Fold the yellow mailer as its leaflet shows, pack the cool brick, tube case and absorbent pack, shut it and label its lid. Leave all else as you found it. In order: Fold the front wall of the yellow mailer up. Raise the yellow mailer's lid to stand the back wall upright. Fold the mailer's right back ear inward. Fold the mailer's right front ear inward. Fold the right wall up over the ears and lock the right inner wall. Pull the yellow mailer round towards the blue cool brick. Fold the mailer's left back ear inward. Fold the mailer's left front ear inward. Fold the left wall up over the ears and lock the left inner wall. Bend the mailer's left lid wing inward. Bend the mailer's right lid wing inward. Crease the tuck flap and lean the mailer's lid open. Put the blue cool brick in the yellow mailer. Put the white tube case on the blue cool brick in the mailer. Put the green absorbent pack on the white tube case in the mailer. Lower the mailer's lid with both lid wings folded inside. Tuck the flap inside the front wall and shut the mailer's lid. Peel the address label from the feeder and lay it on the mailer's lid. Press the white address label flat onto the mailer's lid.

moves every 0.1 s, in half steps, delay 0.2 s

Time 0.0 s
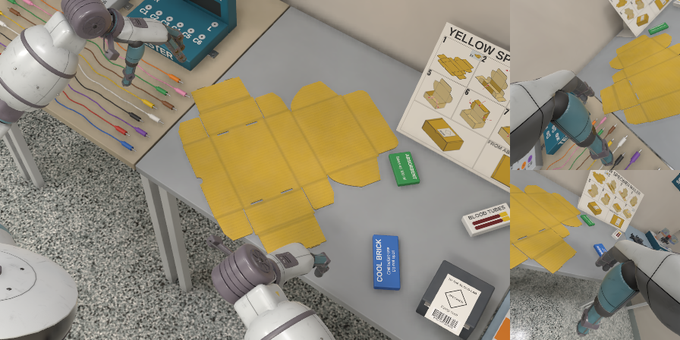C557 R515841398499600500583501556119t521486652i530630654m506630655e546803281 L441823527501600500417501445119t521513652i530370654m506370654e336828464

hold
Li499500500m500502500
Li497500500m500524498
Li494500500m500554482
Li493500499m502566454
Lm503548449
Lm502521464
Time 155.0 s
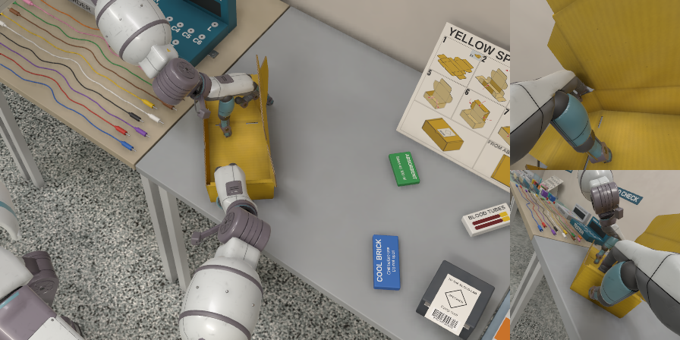C557 R483861464497593538490462592000t521548652i523582654m509555579e460810312 L497862521529596497422521442078t520510652i522378655m509445592e384780587

R503520505483516502500t500480501i499518500m500500514 Lm499499502
R503520507483516502500t500485500i500512500m500502512
R503522507481516504500t500487500i500509500m499501512 Li499511502
R503522507480516506500t500488500i500508500m499502511 Lm500499501
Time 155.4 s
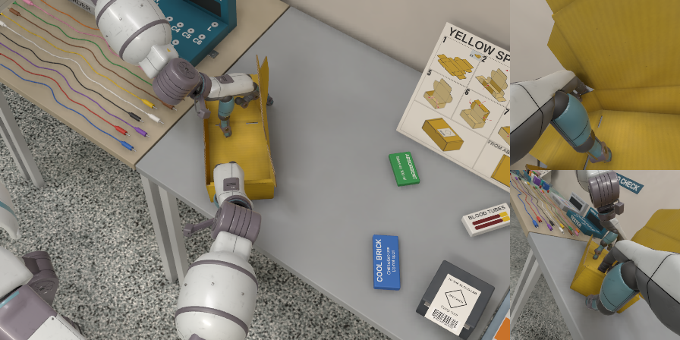C557 R483860463500595531498469595029t521527653i521600654m509553584e461809312 L497862521528596496422521442079t520509652i522376654m509445593e384780587

R502522509480520506500t500488500i500510500m499503512
R502524511482522506500t500488500i500510500m500504511e513512523
R504524511482524508500t500489500i500511500m500505510 Lm500499501
R504524511482526508500t500489500i500510500m500506510 Li498509502
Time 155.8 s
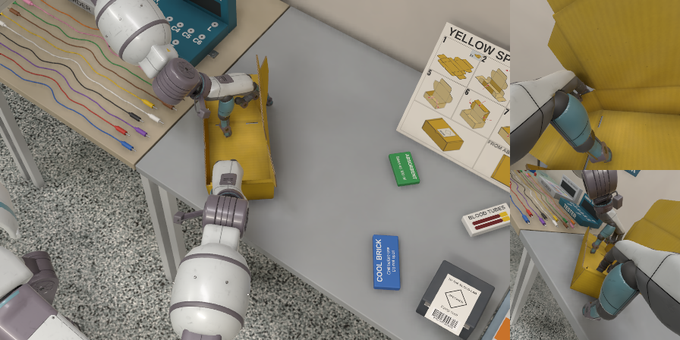C557 R483860463503597522510477597050t521512653i521612654m508552591e462809314 L497862521529596496422521441077t521509652i522378655m508445593e384780587

R506526510479526510500t500489500i500509499
R504526509481526510500t500490500i500506499
R504526509481528512500t500490499m499505508 Li499511502m500499501
R504526509482530515500t501493498m499505507
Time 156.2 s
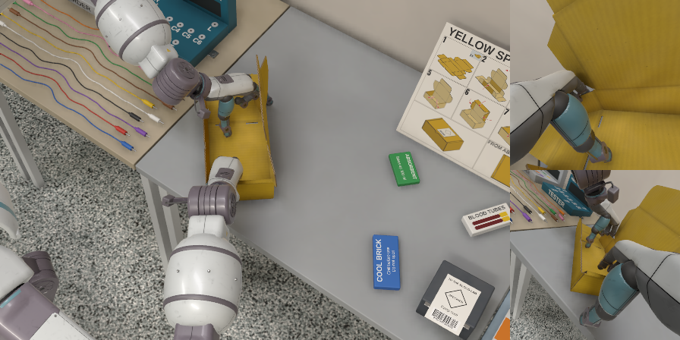C557 R482859463503599513529487595075t521495653i521627654m509553594e464812318 L497862521529596497422522441078t521509652i522377655m509446593e384780587

R504526509482530515500
R504528509484528515500m500505506
R506528510484530517500m500504506
R506528510486530517500m500504506
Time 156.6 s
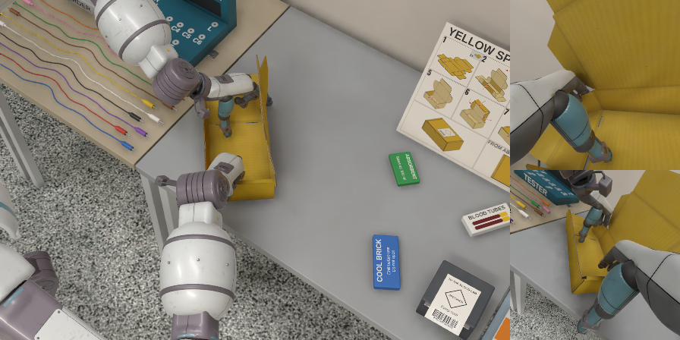C557 R481859464500600505549495587084t522487652i521628653m508554594e466816324 L497862521529596497422522441076t521509652i522379655m509446593e384780587

R506528510488532516500m500503506
R507528508490532516500m500503506e509516535
R507528508490532516500
R507528508492532517500m499502505
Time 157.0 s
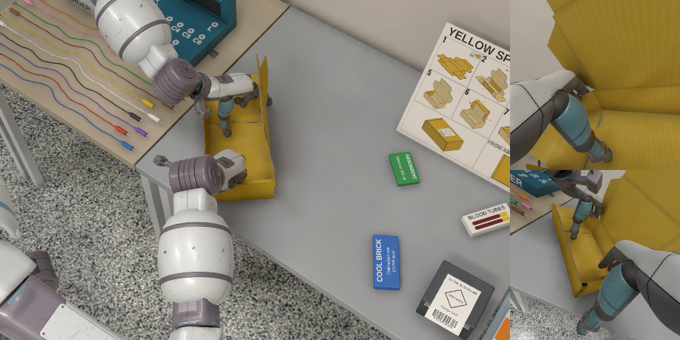C557 R480858465494600501566503575085t522487651i521628653m509555594e468819330 L497862521529596497422522442076t521509652i522379655m509446593e384780587

R507528508492532517500
R507528506494532517500m499501505
R505530505497532516500
R505530505499530514500
